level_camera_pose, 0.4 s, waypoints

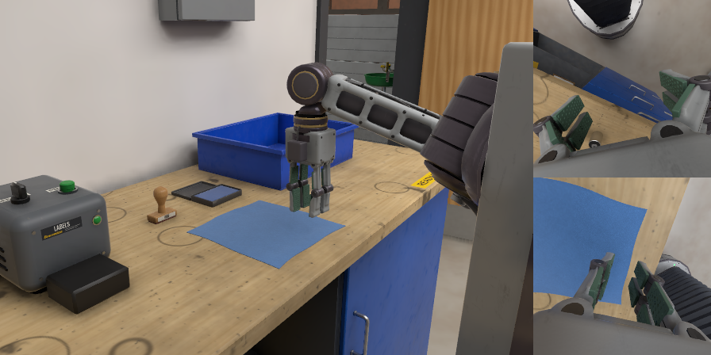R 86 334 855, 2 100 -3, 73 -3 -69, 36. L -211 280 131, 0 100 0, 14 0 -99, 112. Camera 413, 0 31 95, 100 0 0
R521583464502600497573497431036 L447570283500600500514500401112

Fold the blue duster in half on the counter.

R524590465502600497577496436036
